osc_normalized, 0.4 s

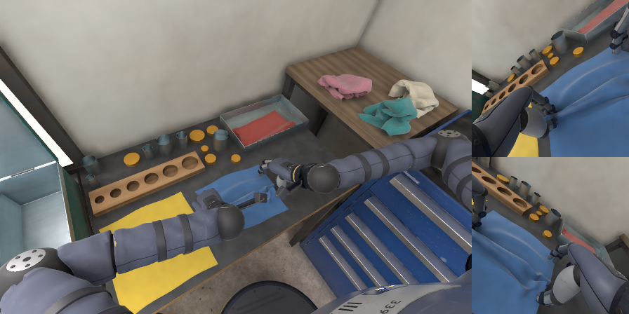R 471 -62 36, 8 8 -99, 98 19 9, 70, tips 15 4 125, 24 90 126, 6 89 125, -10 41 66, -21 39 60. L 438 135 16, 3 -5 -100, -98 -20 -1, 2, tips 16 -38 123, 23 -52 125, 7 -58 124, -10 -43 56, -22 -42 51. Base. Camera 170 213 665, 55 -26 -80, -33 -94 8

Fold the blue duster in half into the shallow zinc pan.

[0.072, 0.017, 0.021, 0.054, -0.251, -0.005, -0.48, 0.000, 0.000, 0.000, 0.000, 0.000, 0.000, 0.000, 0.000, 0.000, 0.000, 0.000, 0.000, 0.000, 0.000, 0.000, 0.000, 0.000, 0.000, 0.000, 0.000, 0.000, 1.00, 0.000, 0.000, 0.000, 0.000, 0.000, 0.000, 0.000, 0.000, 0.000, 0.000, 0.000, 0.000, 0.000, 0.000, 0.000, 0.000, 0.000, 0.000]
